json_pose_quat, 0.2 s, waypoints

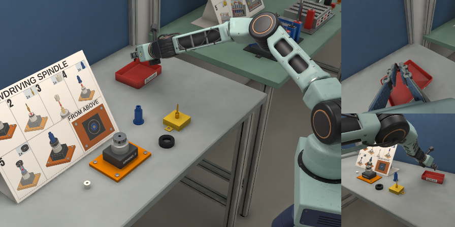R 714 -540 102, 59 -62 -52, -73 -68 0, 13. Camera 259 983 977, 16 -79 -59, -97 -22 3
{"arm": {"position": [0.714, -0.540, 0.102], "rotation": [0.193, 0.800, -0.347, 0.450], "gripper": 0.013}}

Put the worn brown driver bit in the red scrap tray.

{"arm": {"position": [0.716, -0.544, 0.091], "rotation": [0.203, 0.793, -0.354, 0.453], "gripper": 0.000}}
